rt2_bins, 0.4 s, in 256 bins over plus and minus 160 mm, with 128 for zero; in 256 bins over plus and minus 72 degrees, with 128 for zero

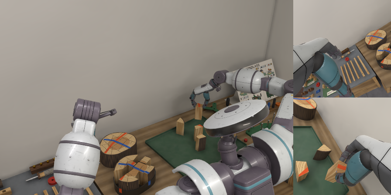R 790 -426 198, 2 1 -100, 78 62 2, 37, tips 21 29 153, 30 87 155, 6 87 154. L 433 476 516, 0 0 -100, -100 0 0, 119, tips 21 14 152, 30 -130 154, 6 -130 154. Base. Camera -607 812 1368, 73 -44 -52, -52 -85 -1

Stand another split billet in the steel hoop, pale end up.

0 114 184 157 127 131 160 207 128 128 128 128 128 128 128 128 128 128 128 128 128 128 128 0 128 128 128 128 128 128 128 128 128 128 128 128
